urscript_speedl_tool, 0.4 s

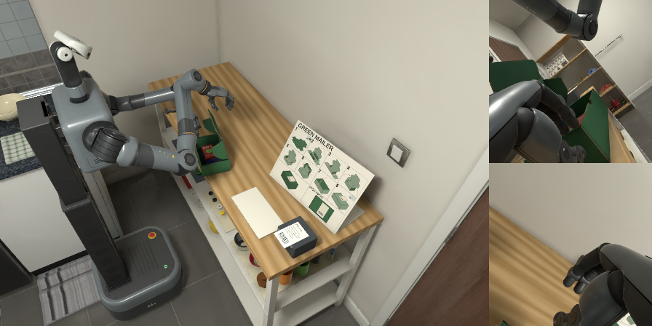R -105 978 1334, 11 99 3, 92 -11 38, 36, tips 17 23 123, 26 74 125, 6 76 124, -15 75 121. L -256 1180 1369, 30 79 -53, -38 61 70, 24, tips 16 -27 123, 25 -67 125, 6 -68 125, -13 -41 67. Base. Camera 2113, 0 71 70, 100 0 0

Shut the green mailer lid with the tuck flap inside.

speedl(in_tool([-0.044, -0.138, -0.051, -0.32, 0.00, 0.15]), a=5) # right
rq_move(182) # right
set_thumb([0.001, 0.028, -0.004]) # right
set_index([-0.001, -0.016, -0.001]) # right
set_middle([0.000, -0.004, 0.000]) # right
set_ring([0.001, -0.004, 0.000]) # right
speedl(in_tool([0.000, 0.000, 0.000, 0.00, 0.00, 0.00]), a=5) # left
rq_move(199) # left
set_thumb([0.000, 0.000, 0.000]) # left
set_index([0.000, 0.000, 0.000]) # left
set_middle([0.000, 0.003, 0.000]) # left
set_ring([0.000, 0.000, 0.000]) # left
set_base([0.000, 0.000, 0.000])
